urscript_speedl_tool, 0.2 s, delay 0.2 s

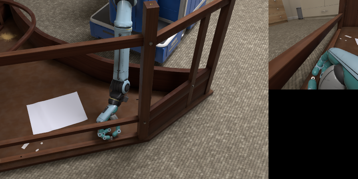R -83 1238 855, 28 77 -58, -90 0 -44, 4, tips 21 39 128, 21 71 130, 8 52 79, -12 50 70, -26 48 63. Camera 1287, 2 72 69, 100 -2 0

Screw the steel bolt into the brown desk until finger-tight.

speedl(in_tool([0.005, -0.001, 0.001, 0.52, 0.02, -0.64]), a=5)
rq_move(250)
set_thumb([0.000, 0.000, 0.000])
set_index([0.000, 0.000, 0.000])
set_middle([0.000, 0.001, 0.010])
set_ring([0.000, 0.001, 0.005])
set_little([0.001, 0.000, 0.008])
